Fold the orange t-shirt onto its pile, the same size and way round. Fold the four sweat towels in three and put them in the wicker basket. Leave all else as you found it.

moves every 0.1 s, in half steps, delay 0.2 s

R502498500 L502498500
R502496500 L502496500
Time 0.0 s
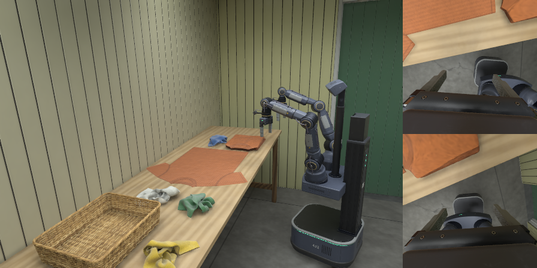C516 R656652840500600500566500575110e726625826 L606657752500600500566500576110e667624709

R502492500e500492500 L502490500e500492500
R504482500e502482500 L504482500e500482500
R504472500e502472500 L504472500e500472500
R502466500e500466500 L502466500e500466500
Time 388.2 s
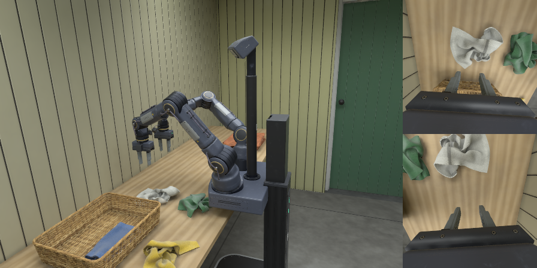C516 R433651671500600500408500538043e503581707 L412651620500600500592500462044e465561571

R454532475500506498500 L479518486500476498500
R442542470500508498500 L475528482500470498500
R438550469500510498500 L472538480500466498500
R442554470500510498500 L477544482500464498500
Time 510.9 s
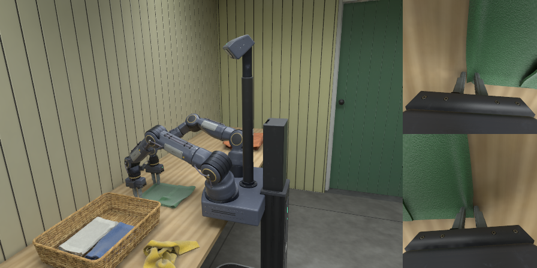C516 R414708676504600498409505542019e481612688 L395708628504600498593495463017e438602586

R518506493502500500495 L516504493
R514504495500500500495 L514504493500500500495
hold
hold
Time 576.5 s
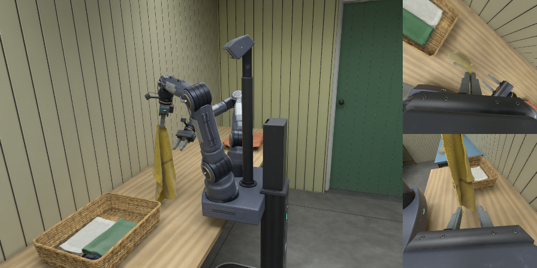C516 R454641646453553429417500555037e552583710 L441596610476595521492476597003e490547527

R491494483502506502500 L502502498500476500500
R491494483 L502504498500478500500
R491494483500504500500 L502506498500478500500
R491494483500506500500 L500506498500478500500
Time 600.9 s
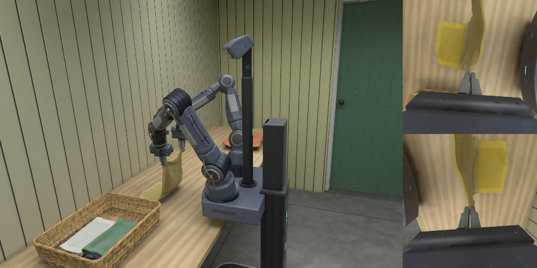C516 R460646655494600503408493538003e531554676 L439648608503596526592507462003e471553533

R455438519505500512500 L457436517505500514500
R455438519505500512500 L455438519505500512500
R455438517505500512500 L455440519505500512500
R455442517505500514500 L457442517505500512500
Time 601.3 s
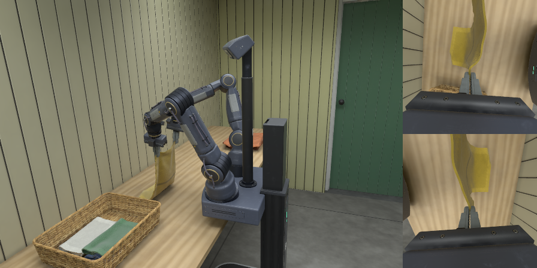C516 R450633659485599506409484538003e532553675 L430635612495595530591517462003e472552532

R453442519505500514500 L455442517507500514500
R453446519507500512500 L455446519505500514500
R451448520507500512500 L453450521505500512500
R449452520505500512500 L451454520505500512500
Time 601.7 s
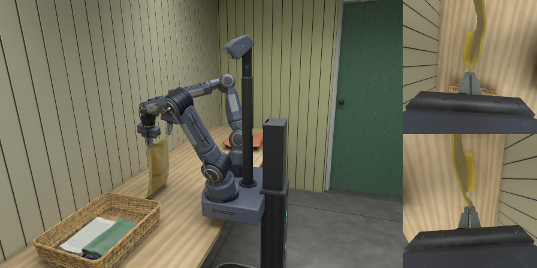C516 R440621663477597509411475537003e530553674 L420623616487594533589525463003e472552533

R447454522505500514500 L447454520507500514500
R443452522505500514500 L446454524505500514500
R445456522505500514500 L446456524505500514500
R444456524505500514500 L444458524505500514500
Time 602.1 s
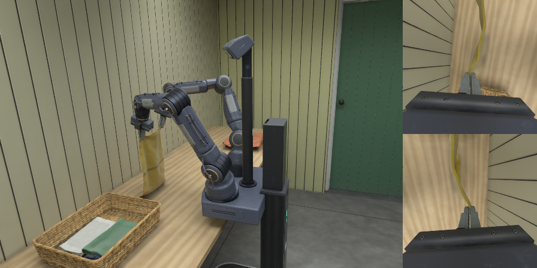C516 R429611668469594513413466536003e525554674 L409613620479591536587534464003e469554536

R444464524505500514500 L445464522505500512500
R447470520505500512500 L447472520505500512500
R451480520505502512500 L451482520505500510500
R455486519505500510500e466518505 L455488519505500510500
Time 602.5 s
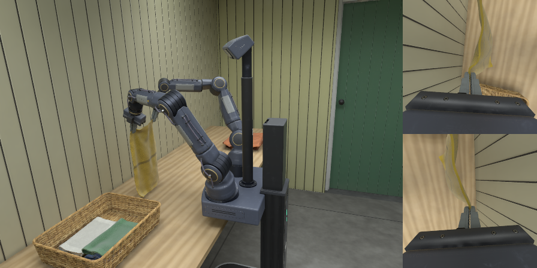C516 R417602673461591516416458534003e518557674 L398605626472588539583543465003e464556542

R457494517505500508500 L459494517505500508500
R461498517502500506500 L463498515502500506500
R465500513502500506500 L465502513502500504500
R469502512 L469502514502500504500
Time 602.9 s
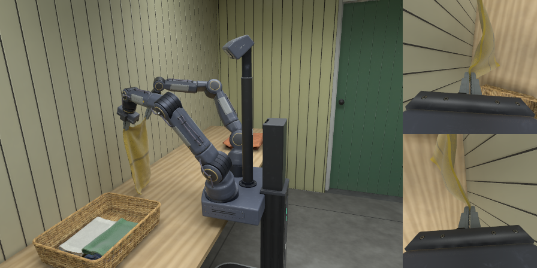C516 R407600677456588519419452533003e511560674 L388602630467585542580549466003e459559546

R473504510502500504500 L473504510502498504500
R477504510 L477504510500500504500
R481504509500500504500 L480504507500500504500
R482504507500500504500 L482504507502500504500
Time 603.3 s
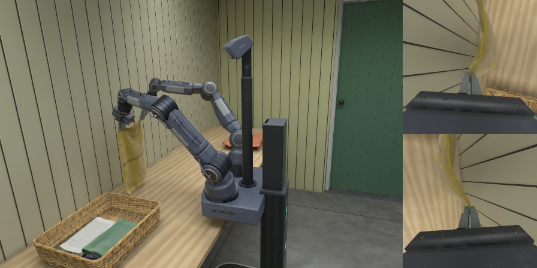C516 R400600680453586520420449533003e505563674 L380603633465583543580551467003e455562550

R486504507 L486504505
R490502503 L490502505
R496500502500500502500 L496502502500500502500
hold
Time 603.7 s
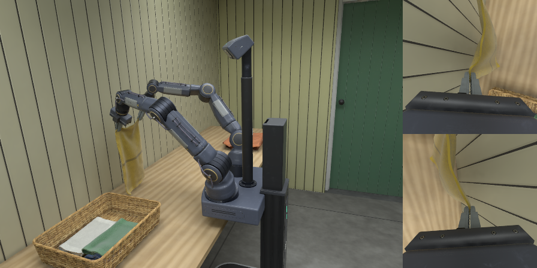C516 R396602682452585520421448533003e502565674 L376604634463582543578553467003e453564552

hold
hold
hold
hold
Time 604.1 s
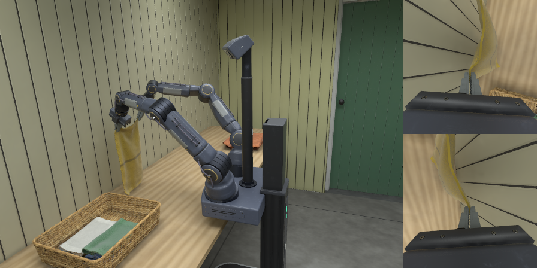C516 R395602682451585520422447533003e501565674 L376605635462582543578553467003e452564553

L504496500
hold
hold
hold
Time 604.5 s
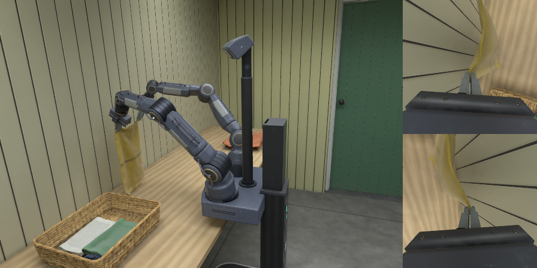C516 R395602682451585520422447533003e501565674 L376605635463582543578553467003e452564553

hold
hold
hold
hold
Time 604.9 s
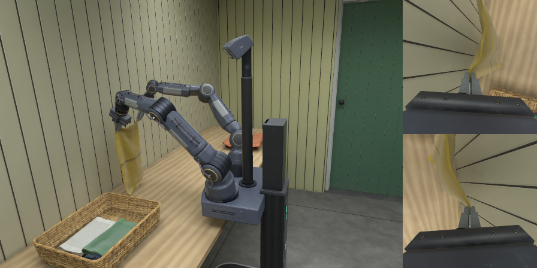C516 R395602682451585520422447533003e501565674 L376605635463582543578553467003e452564553

hold
hold
hold
hold
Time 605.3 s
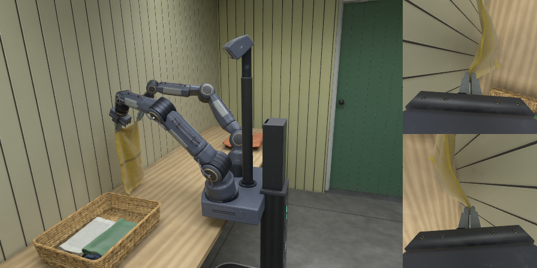C516 R395602682451585520422447533003e501565674 L376605635463582543578553467003e452564553

hold
hold
hold
hold
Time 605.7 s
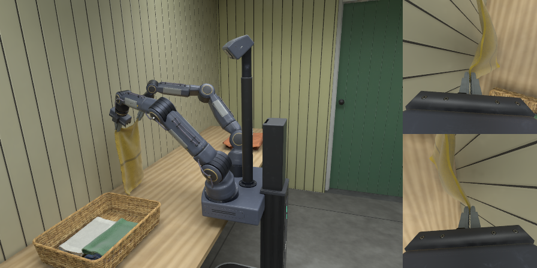C516 R395602682451585520422447533003e501565674 L376605635463582543578553467003e452564553

hold
hold
hold
hold
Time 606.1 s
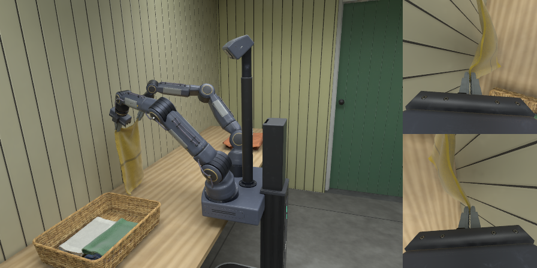C516 R395602682451585520422447533003e501565674 L376605635463582543578553467003e452564553

hold
hold
hold
hold
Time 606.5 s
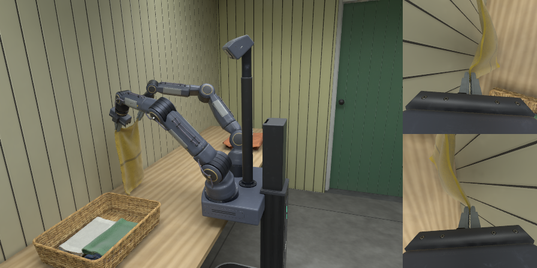C516 R395602682451585520422447533003e501565674 L376605635463582543578553467003e452564553

R510496495 L510496495500500500500
R519494491500500498500 L520494493500500498500
R529490488 L529490488
R537490485500500498500 L535490485498500496500
R545488483498500496500 L543488481498500494500
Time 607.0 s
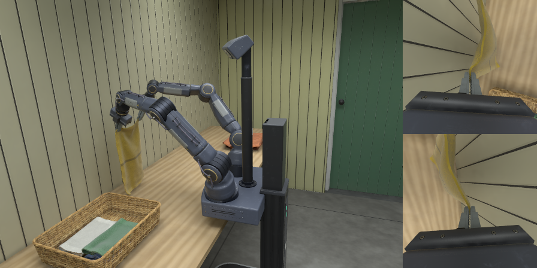C516 R397602682452585520421448533003e503565674 L377604634463582543578553467003e453563552

R551486480498500494500 L553488478498500494500
R558486476498500494500 L558486474498500494500
R566486473498500494500 L566486471498500494500
R574486470497500492500 L572486471497500492500
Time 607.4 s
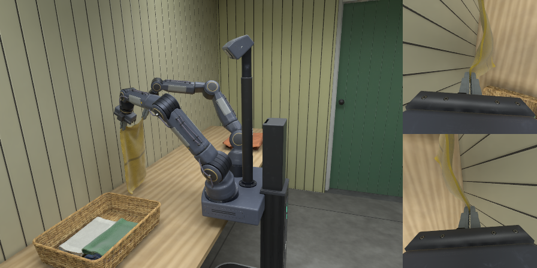C516 R405599678454587519420450533003e509560674 L386602631466584542580550466003e458559547

R578486468497500490500 L578486468497500490500
R580488468495500492500 L578488466495500490500
R580492468495500492500 L578490466495500492500
R580494468497500492500 L580494466495500492500
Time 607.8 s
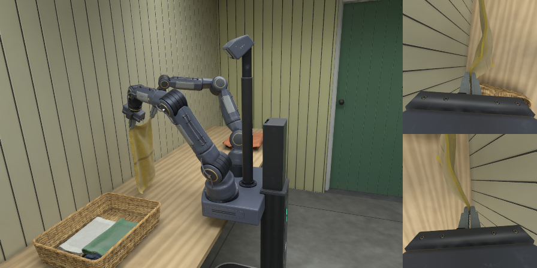C516 R419597672459589518417455534003e521555673 L400600625470586541583545466003e467554540

R580496468497500490500 L580496466497500490500
R580498466495500490500 L578498468497500490500
R580500468495500490500 L580500468497500490500
R578500468495500490500 L580500468495500490500
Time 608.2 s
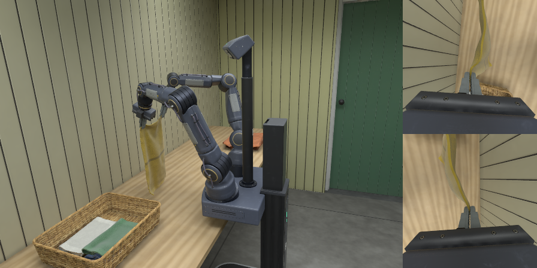C516 R435596666463592516415460535003e533551672 L416598618475589538585539465003e477551532

R578502468495500490500 L578502468495502490500
R578504468497500490500 L578504468495500490500
R580504468497500490500 L580504468495500490500
R576506468495500490500 L578504468495500490500
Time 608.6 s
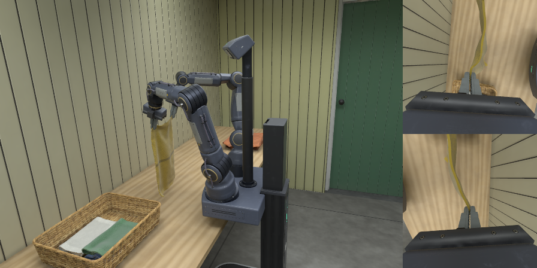C516 R451596659469594513413467536003e545549669 L432599611481591536587533464003e487549525

R572506471495500490500 L572506471497500490500
R566508473497500490500 L564508473497500492500
R560508475497500492500 L558508476497500492500
R555508478497500492500 L553506478497500492500
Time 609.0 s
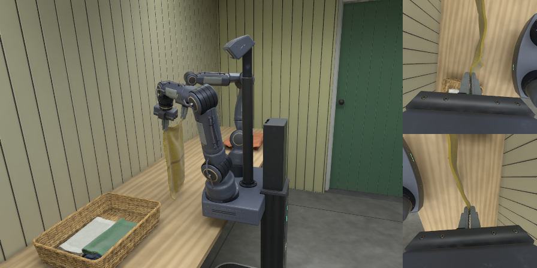C516 R467597653475596510411473537003e557549666 L447600605487593534589526463003e496549519

R549506478498500494500 L549506480498500494500
R543506481498500494500 L545508481498502494500
R539508485498500494500 L539506483498502494500
R531506488 L531504488498500496500
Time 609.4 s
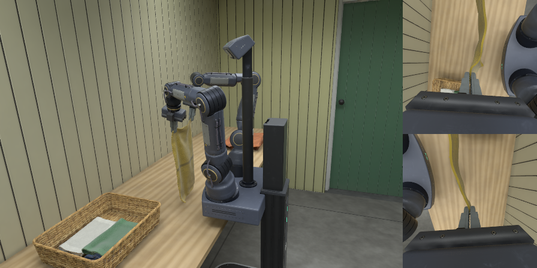C516 R478599648480598509410478537003e565550663 L458602600491594532590521463003e503550514

R527506490498500496500 L527506490
R521504490 L521504492498500498500
R516504493e511500489 L516502493500500496500
R504504498500500498500 L504504498
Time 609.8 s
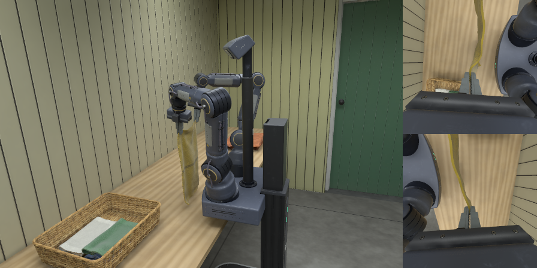C516 R485601645483598508409481538003e570551662 L465603597493595531591519462003e508551511

R494506502 L492506503
R484508505 L484510507
R481510509498500498500 L480512507498500498500
R477514512 L477514508
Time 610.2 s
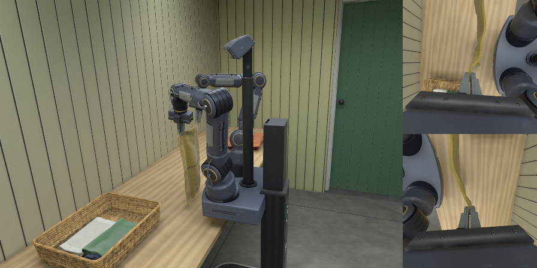C516 R486602644484598507409483538003e570550661 L466604597495595531591517462003e508551511

R473516512 L473514512
R469520512500500498500 L471518514500500498500
R465522515 L467522514
R461526517500500498500 L461526515500500498500
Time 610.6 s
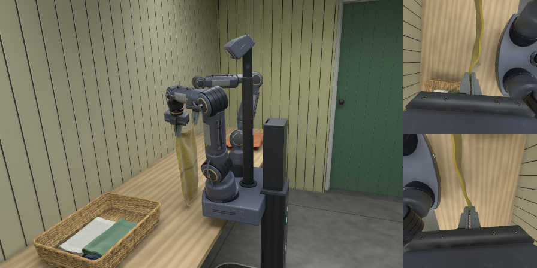C516 R481605647485599506409484538003e566550662 L461607599496595530591516462003e504550514

R457528517498500498500 L457526515
R455530519 L455528517
R451530520500500500500 L453530519
R451532520 L451532520
